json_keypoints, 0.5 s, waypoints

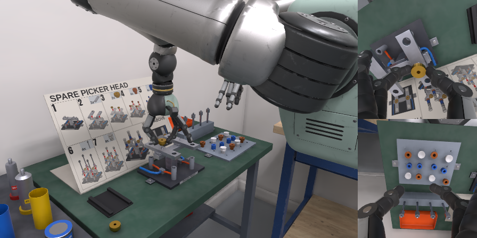R 464 -294 176, 1 0 -100, -14 99 0, 42, tips 0 -32 145, 23 102 130, 0 29 146, -23 102 130. L 491 67 129, 2 -2 -100, 49 87 0, 21, tips 0 23 144, 23 -81 144, 0 -17 146, -23 -87 142. Base. Camera -47 613 463, 62 -71 -33, -75 -66 2
{"right": {"points": [462.8, -293.9, 296.4, 467.8, -325.2, 176.5, 459.4, -263.4, 176.2], "thumb": [0.0, -31.5, 144.6], "index": [23.0, 101.6, 130.2], "middle": [0.0, 28.6, 146.2], "ring": [-23.0, 101.6, 130.2]}, "left": {"points": [489.0, 69.2, 248.8, 501.7, 85.1, 128.7, 481.3, 49.0, 128.9], "thumb": [0.0, 22.6, 144.4], "index": [23.0, -80.8, 144.1], "middle": [0.0, -16.6, 145.9], "ring": [-23.0, -86.6, 141.6]}, "base": [0.0, 0.0, 0.000]}

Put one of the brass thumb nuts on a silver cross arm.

{"right": {"points": [463.0, -294.2, 296.7, 467.7, -325.0, 176.7, 459.2, -263.0, 176.8], "thumb": [0.0, -31.1, 144.5], "index": [23.0, 102.3, 129.2], "middle": [0.0, 28.1, 146.5], "ring": [-23.0, 102.3, 129.2]}, "left": {"points": [488.9, 69.2, 240.8, 498.2, 78.9, 120.7, 484.8, 55.3, 120.9], "thumb": [0.0, 15.0, 142.4], "index": [23.0, -80.5, 144.3], "middle": [0.0, -5.0, 141.7], "ring": [-23.0, -86.5, 141.6]}, "base": [-0.1, 0.1, 0.000]}
